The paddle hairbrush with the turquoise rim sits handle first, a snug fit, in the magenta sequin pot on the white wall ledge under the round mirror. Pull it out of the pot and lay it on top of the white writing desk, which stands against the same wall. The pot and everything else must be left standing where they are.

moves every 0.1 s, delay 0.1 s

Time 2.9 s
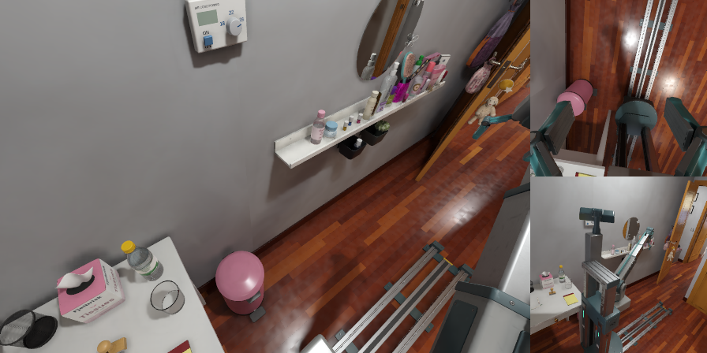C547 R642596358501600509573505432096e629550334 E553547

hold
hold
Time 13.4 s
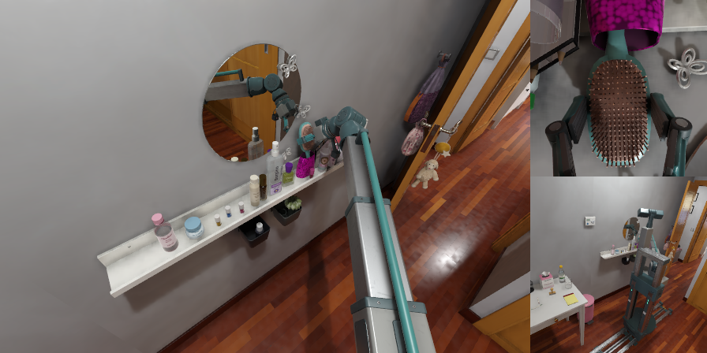C542 R542627448457567561419501442068e563593389 E552542

R502495497503500502500
R503491495505500504500
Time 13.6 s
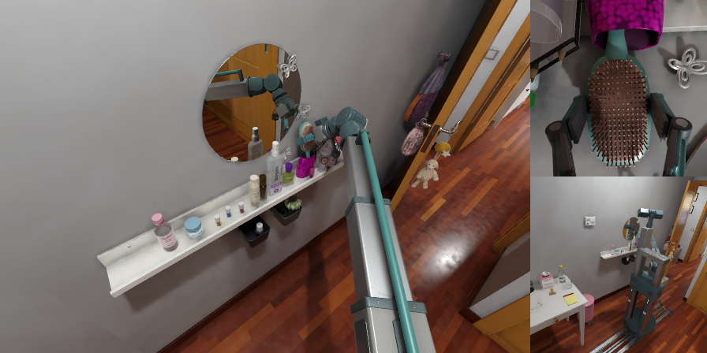C542 R542626448457565562419501442068e564593388 E552542

R503488494506500505500
R504483492508500506500
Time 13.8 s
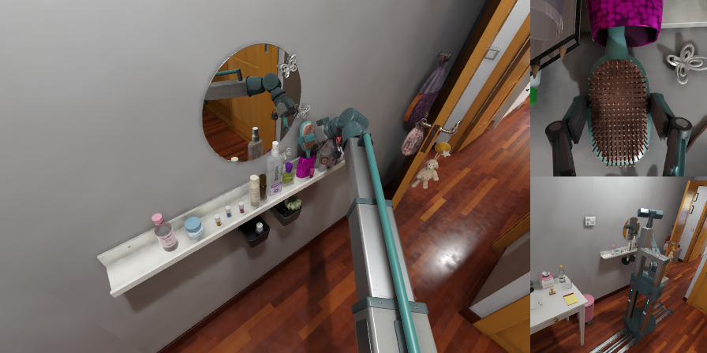C542 R542624447455562564419501442068e565593386 E552542

R504479491509500507500
R504475491509500508500
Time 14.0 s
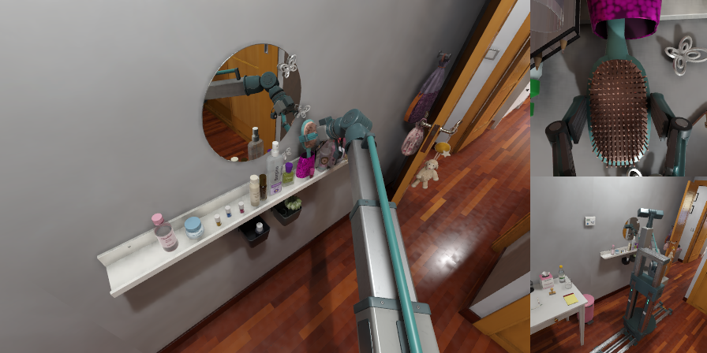C542 R543621445452557567419501442068e567593383 E552542

R504472492509500507500
R503469495506500505500
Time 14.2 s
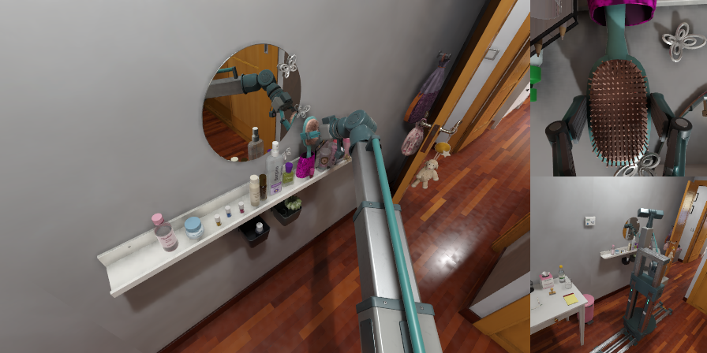C542 R544617444450552570419500442068e568593381 E552542

R502466497
R501465499501500501500
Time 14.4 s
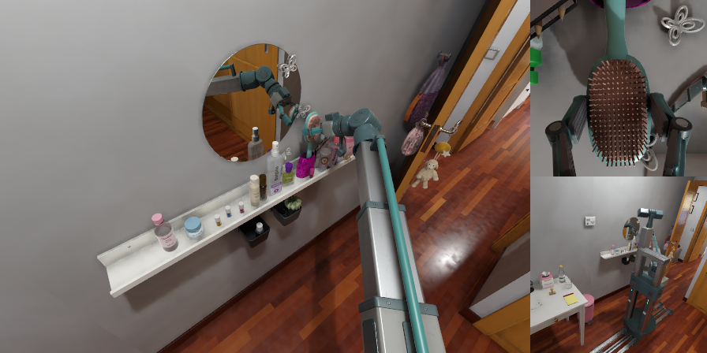C542 R544612443449548572419500442068e569591379 E552542

R500464499
R502463497
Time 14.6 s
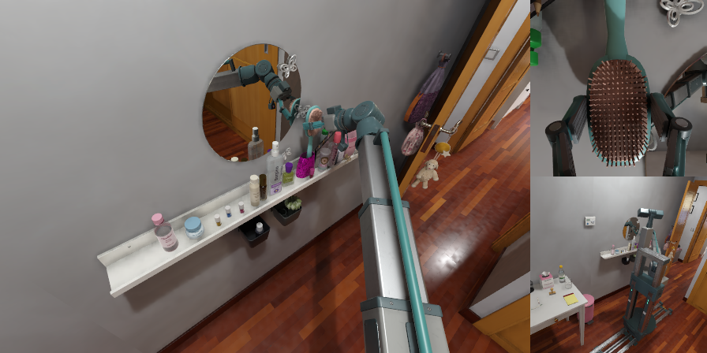C542 R544605443449548572418500442068e570586378 E552542

R504463493
R510467483499500499500
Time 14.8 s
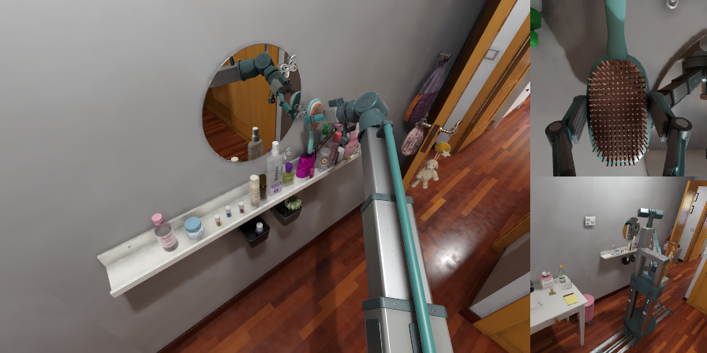C542 R545599443449548572418500442068e570580378 E552542

R515474470497500497500
R519480457495500493500
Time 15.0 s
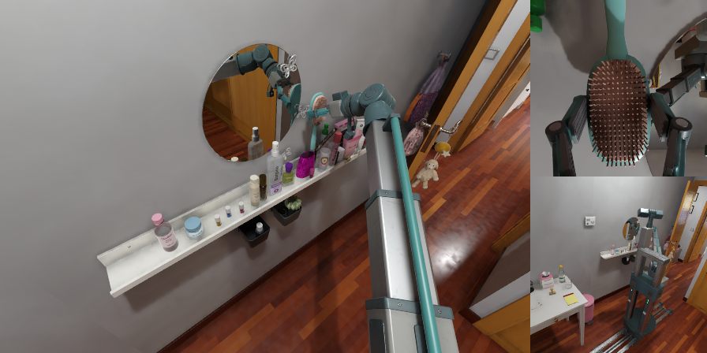C542 R547592438450549571418500442068e572571374 E552542

R519487448493499488500
R518491446494498483500
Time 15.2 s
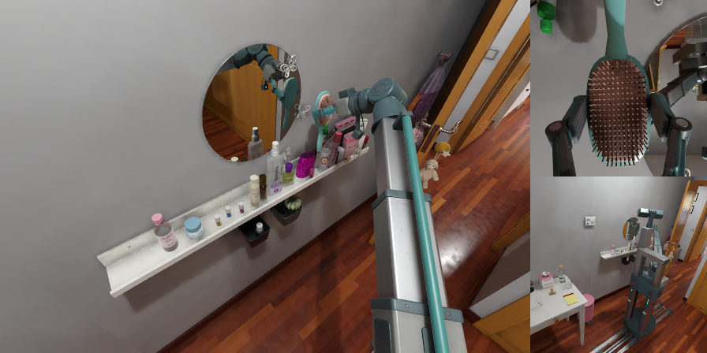C542 R550589431452553570419502442068e573569371 E552542

R514495446495497480500
R511498445497495479500
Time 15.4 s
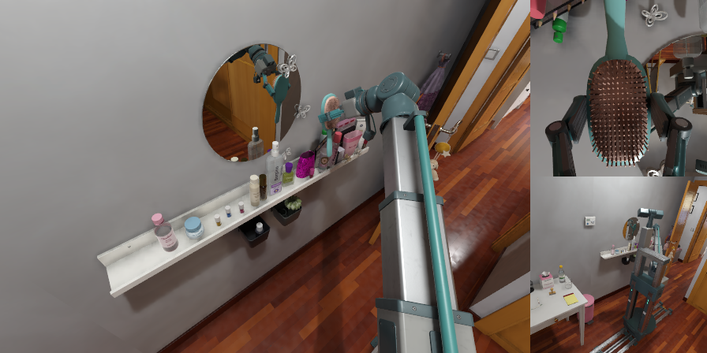C542 R554588419459562566420511440068e573562359 E552542

R507500443499494479500
R503502440502493479500
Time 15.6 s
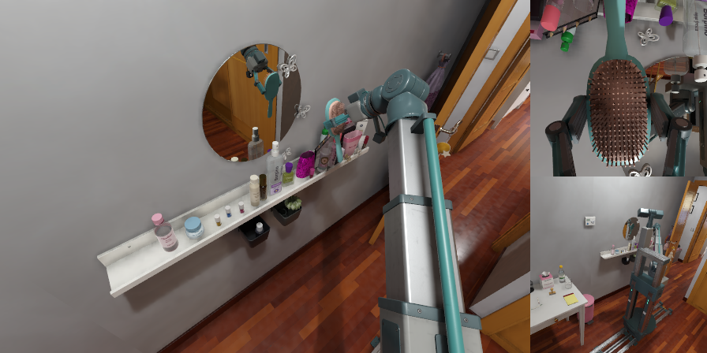C542 R555587409465568564425520437068e571559350 E552542

R499504438505493480500
R494505437507492481500
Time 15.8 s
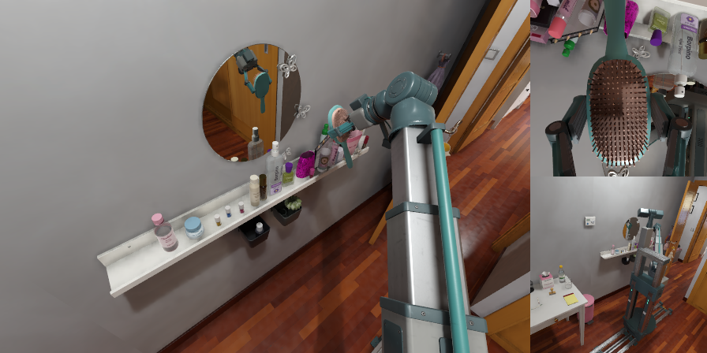C542 R555588401469570564429528435068e569559345 E552542

R490507437507492481500
R484508438506492481500
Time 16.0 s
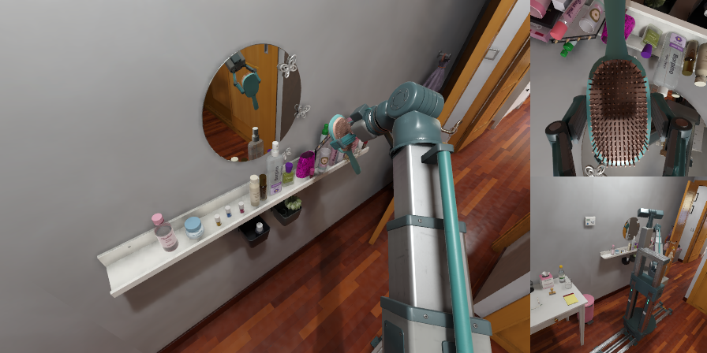C542 R554589389475570566436539434068e566560333 E552542

R480510440506492481500
R475511443505492481500
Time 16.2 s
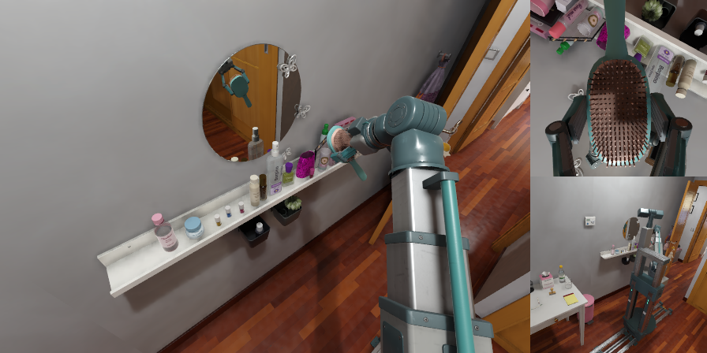C542 R551590378480571568445549433068e561562321 E552542

R472513447504492481500
R470514454503493483500
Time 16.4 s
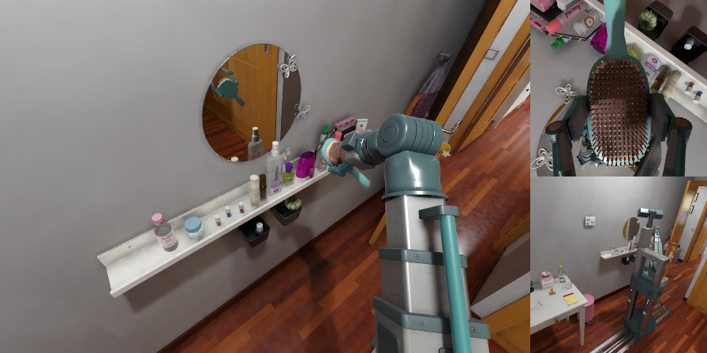C542 R547592368485570569455557432068e555565310 E552542

R469514460502494486500
R471514467501496490500
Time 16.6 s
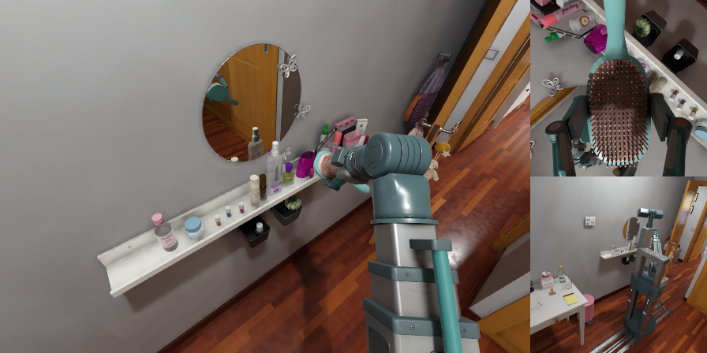C542 R541595360490570570464563431068e548568301 E552542

R472513473501497493500
R475511479
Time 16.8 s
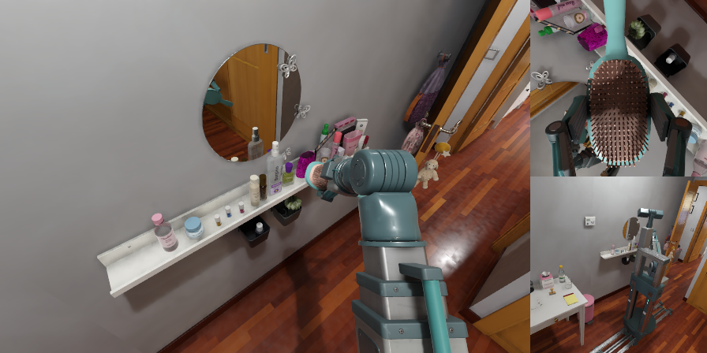C542 R536597354492571570470566431068e542571295 E552542

R479509484500499498500
R487506490
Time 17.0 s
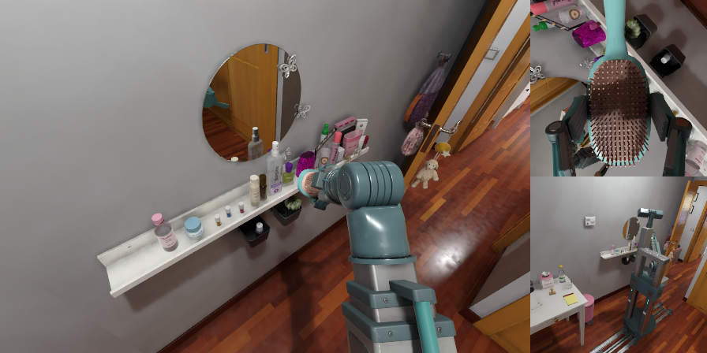C542 R531600350493570571472567431068e536574289 E552542

hold
hold
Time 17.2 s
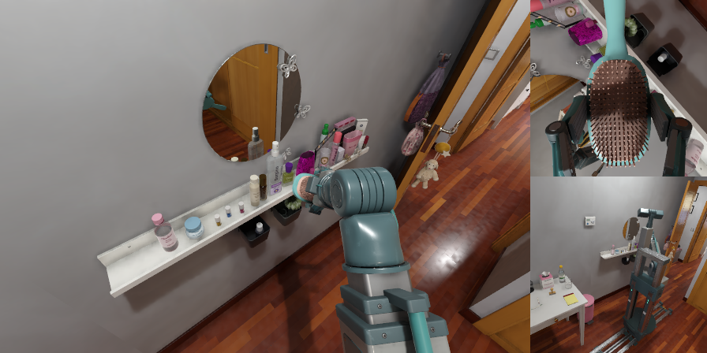C542 R529600349494571571472567431068e535574288 E552542

R500500500
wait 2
B498500504
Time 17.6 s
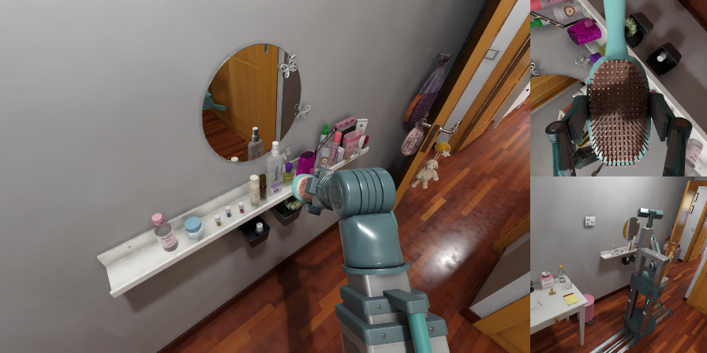C542 R529600349493571570472567431068e535574288 E552542

B495500511
B491501519
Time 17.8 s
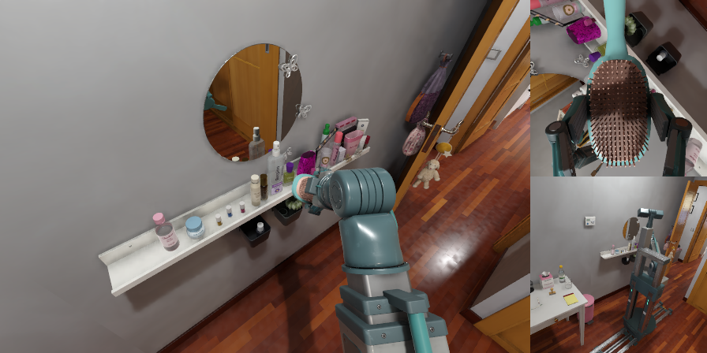C542 R529601349493571570472566431068e535574288 E552542

B487501526
B483501534
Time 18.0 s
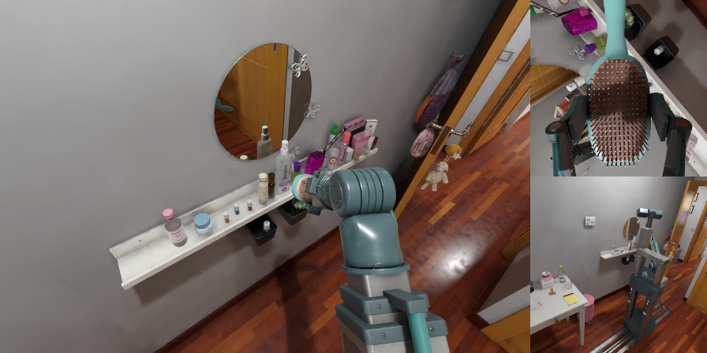C542 R529601349493571570472566431068e535574288 E552542

B479502541
B475502547
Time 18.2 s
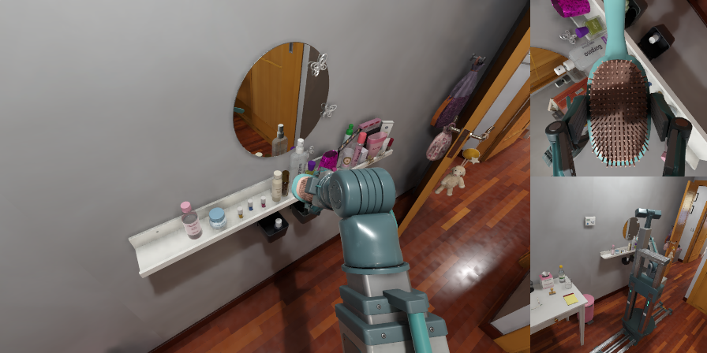C542 R529600349493571570472566431068e537574289 E552542

B472504553
B468506559
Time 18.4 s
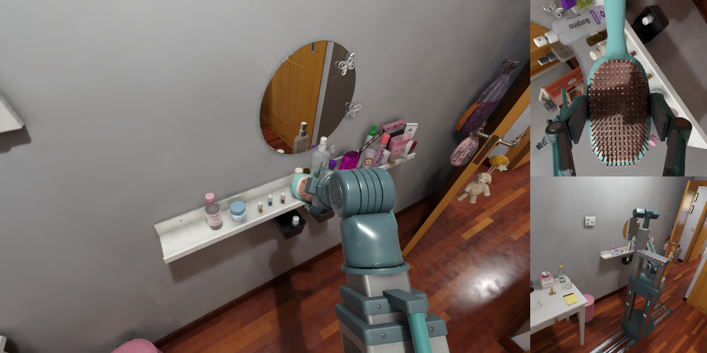C542 R529600349493571571472567431068e535574288 E552542

B465507565
B463510569
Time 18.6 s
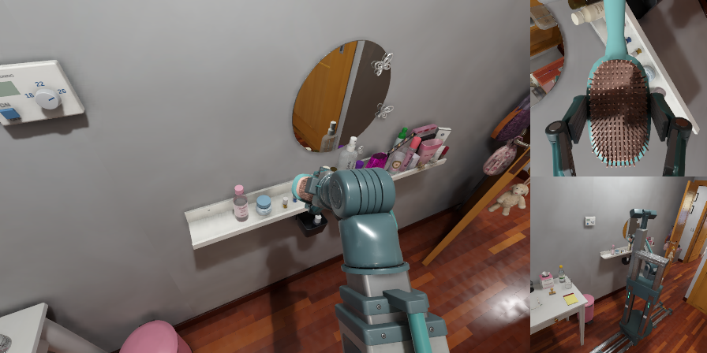C542 R529601349493571570472566431068e535574288 E552542

B461513573
B459516576
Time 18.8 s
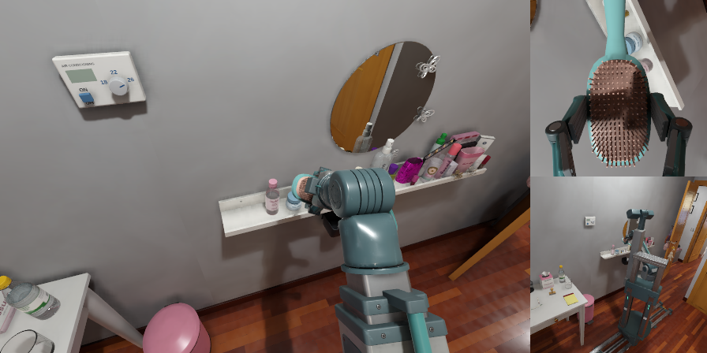C542 R529601349494571570472566431068e535574288 E552542

B457520579
B457523580
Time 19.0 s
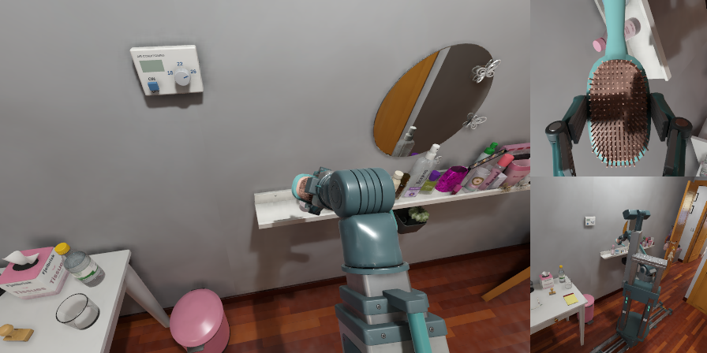C542 R529600349494571570472567431068e535574288 E552542

B458526581
B460528582
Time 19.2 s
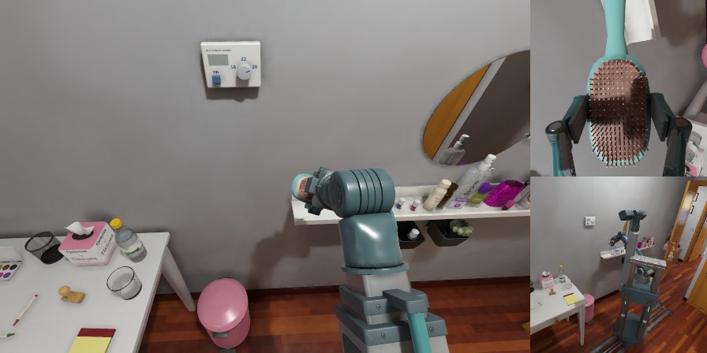C542 R529600349494571570472567431068e535574288 E552542

B462530582
B465532581
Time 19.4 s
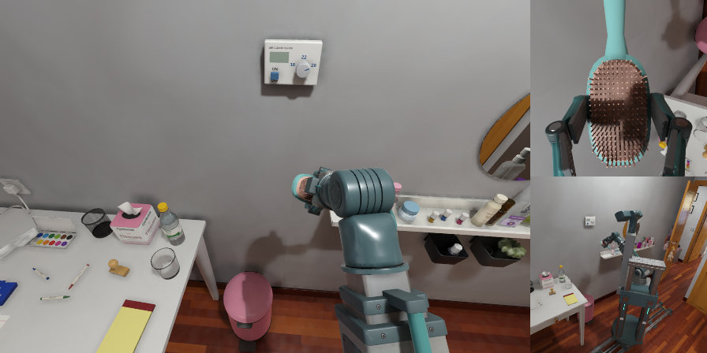C542 R529600349494571570472567431068e535574288 E552542

B468534579
B472534576
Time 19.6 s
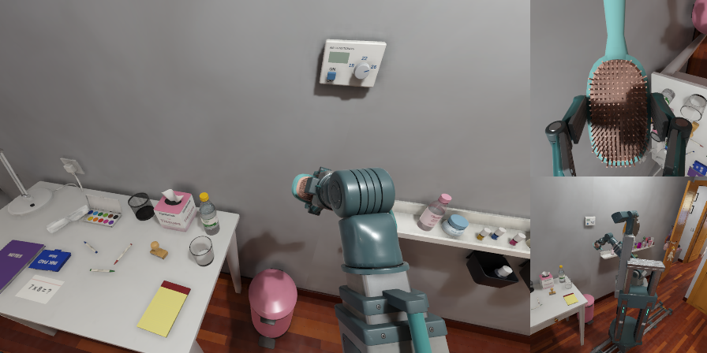C542 R529600349494571570472567431068e535574288 E552542

B475533573
B478532569
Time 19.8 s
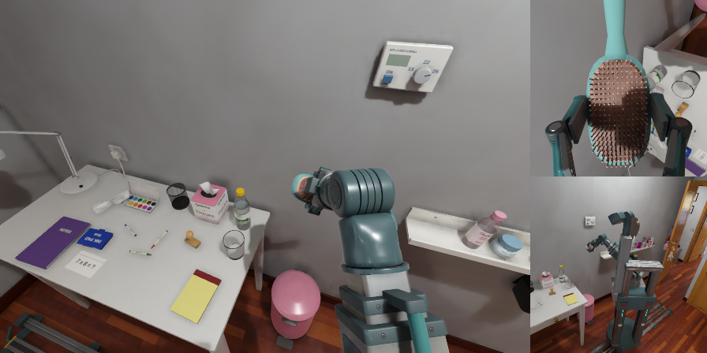C542 R529601349494571570472567431068e540574287 E552542

B482530564
B486528559
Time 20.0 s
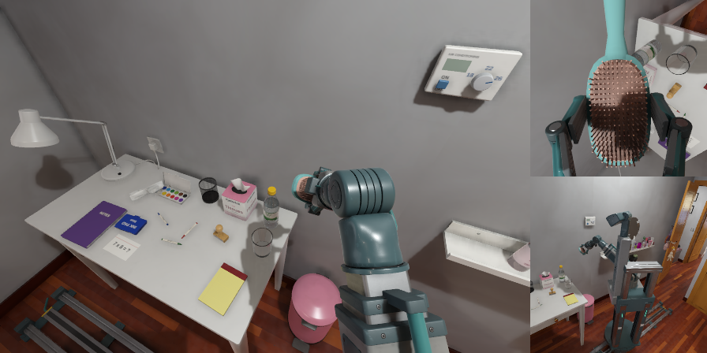C542 R529600349494571570472567431068e535574288 E552542

B489526554
B491523548
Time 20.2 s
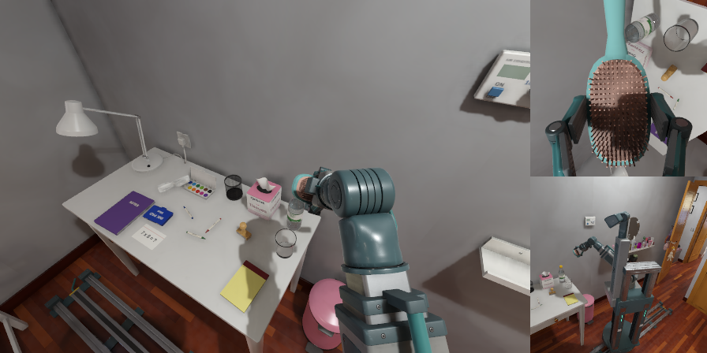C542 R529600349494571570472567431068e538574287 E552542

B493519541
B495515534
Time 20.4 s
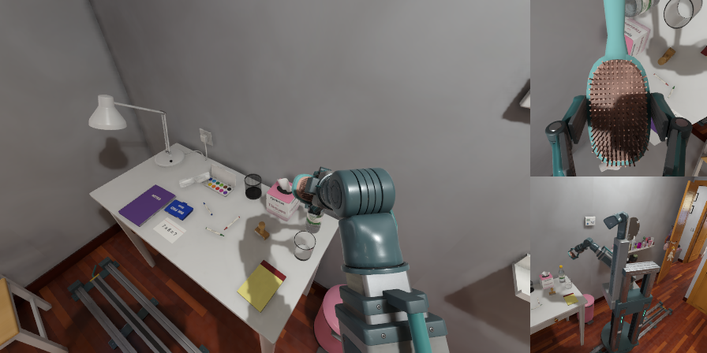C542 R529600349494571570472567431068e535574288 E552542

B496512527
B497509519
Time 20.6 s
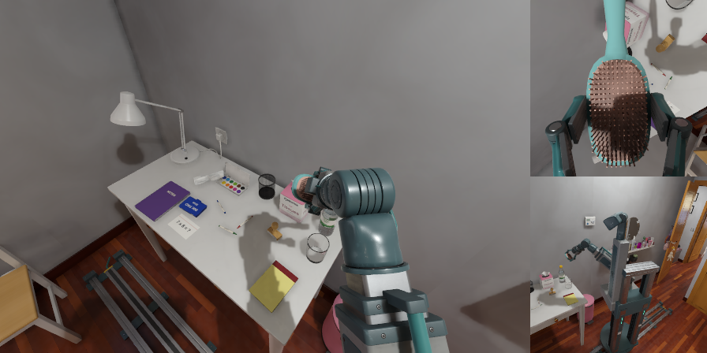C542 R529600349494571570472567431068e535574288 E552542

B499506511
hold
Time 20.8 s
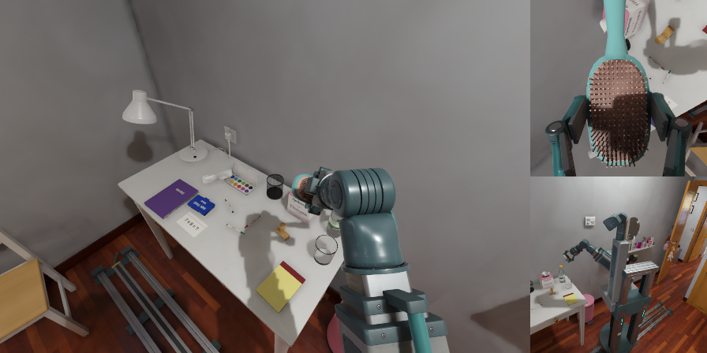C542 R529600349494571570472567431068e535574288 E552542

hold
hold
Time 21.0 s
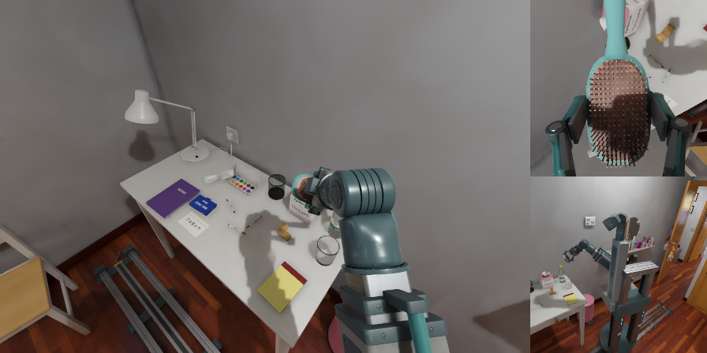C542 R529601349493571570472566431068e535574288 E552542

hold
hold
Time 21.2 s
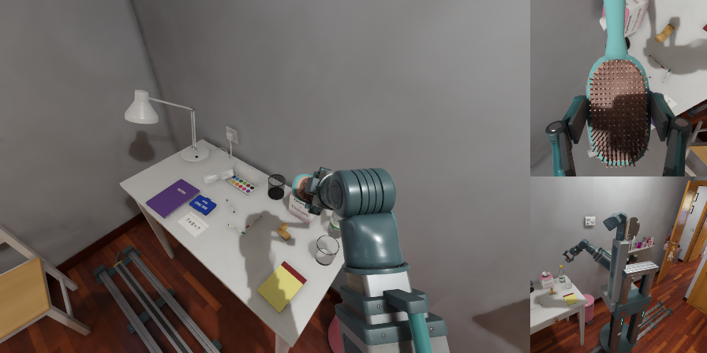C542 R529600349493571570472567431068e535574288 E552542

hold
R491506501500500499500
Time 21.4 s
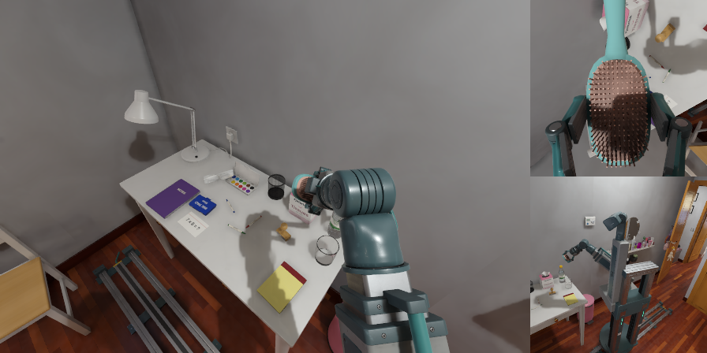C542 R529600349493571570472567431068e535574288 E552542

R481513503500499498500
R470521505499497495500
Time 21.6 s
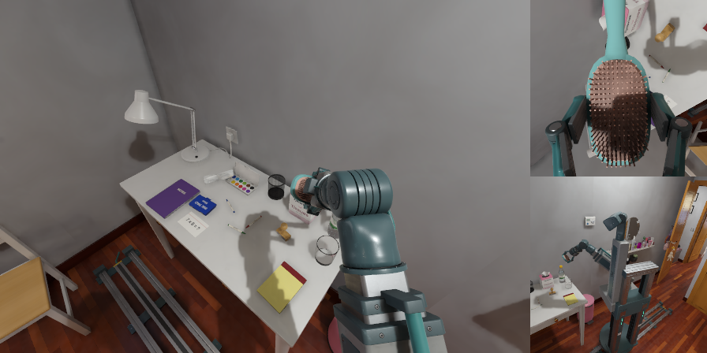C542 R526602349494571570473567431068e532576288 E552542

R463526506498494491500
R462530507497491486500
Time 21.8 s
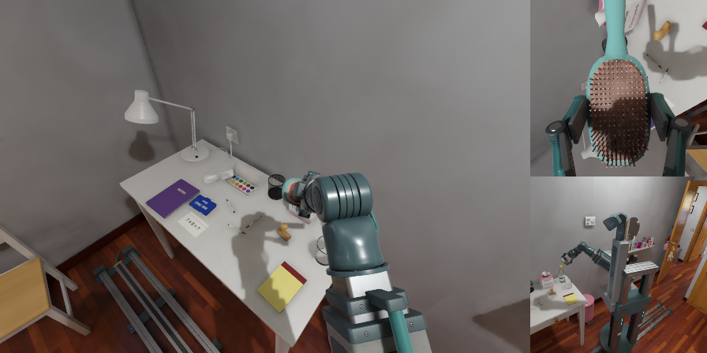C542 R522606350495571570476567430068e530577289 E552542

R463530506497489483500
R467530505496487482500
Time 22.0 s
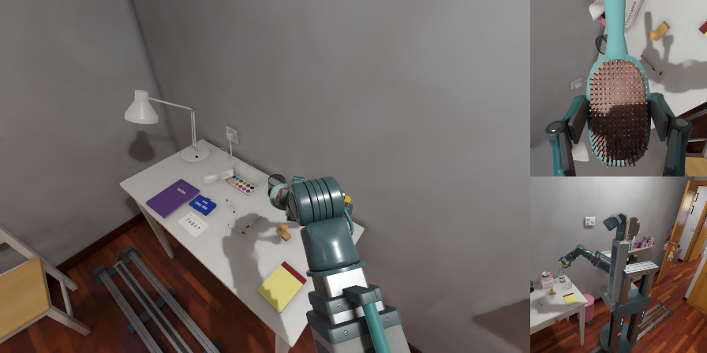C542 R513613352498573568490567427068e520582292 E552542

R469530504495487482500
R471530504494486483500
